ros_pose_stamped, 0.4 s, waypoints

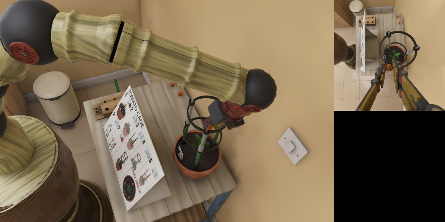R 518 -435 1169, 14 31 -94, 91 -41 0, 19. Base. Camera 104 -633 1838, 43 39 -82, 72 -70 4
pose: {position: {x: 0.5180, y: -0.4351, z: 1.1693}, orientation: {x: -0.826, y: -0.536, z: -0.147, w: 0.093}}
gripper: {position: 0.0191}
base: {forward: 0.0000, left: 0.0000, turn_left: 0.000}

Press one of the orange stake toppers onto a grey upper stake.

pose: {position: {x: 0.5208, y: -0.4275, z: 1.1490}, orientation: {x: -0.828, y: -0.534, z: -0.147, w: 0.094}}
gripper: {position: 0.0004}
base: {forward: 0.0003, left: 0.0005, turn_left: 0.000}
